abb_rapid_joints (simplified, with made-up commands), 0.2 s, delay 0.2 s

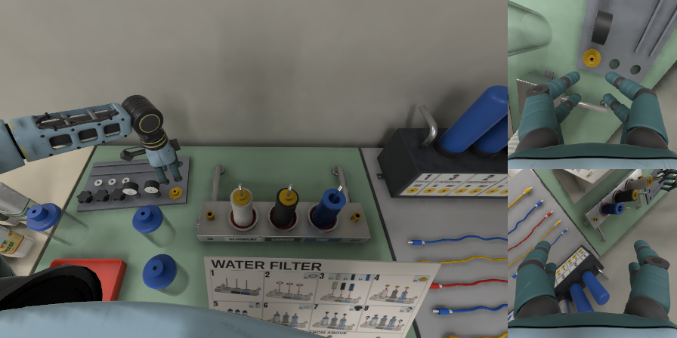R joints 36 106 -22 95 -47 96 115, 375 -435 1254, 12 47 -88, 34 81 48, 112, tips 19 -66 131, 19 66 131, -19 66 131, -19 -66 131. L joints 66 67 -88 101 77 -72 -113, 441 335 928, -1 0 -100, 85 53 -1, 34, tips 19 25 131, 19 -25 131, -19 -25 131, -19 25 131. Torso joints 814. Base. Head 13 56. Camera 123 15 1502, 55 12 -83, 22 -98 0
T_ROB_R: MoveAbsJ [36.0,106.1,-22.1,94.6,-47.4,95.7,115.0], v10, fine, tool0;
T_ROB_R: g_MoveTo 111.7;
T_ROB_R: Set_thumb [18.6,-65.9,131.1];
T_ROB_R: Set_index [18.6,65.7,131.2];
T_ROB_R: Set_middle [-18.6,65.7,131.2];
T_ROB_R: Set_ring [-18.6,-65.7,131.2];
T_ROB_L: MoveAbsJ [66.2,67.3,-88.3,100.6,77.0,-72.2,-113.1], v10, fine, tool0;
T_ROB_L: g_MoveTo 34.2;
T_ROB_L: Set_thumb [18.8,25.5,131.0];
T_ROB_L: Set_index [18.6,-25.0,130.9];
T_ROB_L: Set_middle [-18.6,-25.3,130.9];
T_ROB_L: Set_ring [-18.6,24.9,130.9];
Set_torso [813.7];
Set_base [0.0,0.0,0.0];
Set_head [12.7,55.5];

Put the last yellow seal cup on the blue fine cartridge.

T_ROB_R: MoveAbsJ [36.1,106.1,-22.2,94.6,-47.3,95.7,115.0], v10, fine, tool0;
T_ROB_L: MoveAbsJ [60.5,62.9,-90.3,94.1,73.4,-64.8,-113.2], v150, fine, tool0;
T_ROB_L: Set_index [18.6,-25.1,130.9];
T_ROB_L: Set_middle [-18.6,-25.4,130.8];
T_ROB_L: Set_ring [-18.6,25.5,130.9];
Set_base [-0.2,-0.1,0.0];
Set_head [12.8,55.5];
